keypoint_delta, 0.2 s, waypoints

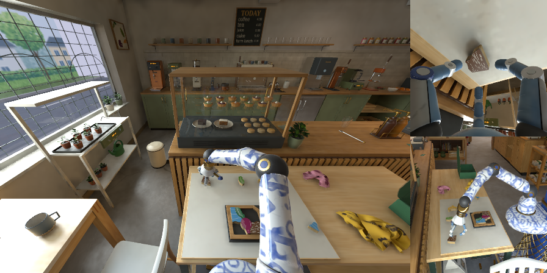R 10 698 621, -7 96 29, -93 4 -36, 66, tips 0 -41 144, 36 20 144, -36 21 143. Base. Camera 1581, 0 52 85, 100 0 0

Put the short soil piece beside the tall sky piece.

R490510516504498503495499502t500500499i500500500m500500500 B500500500
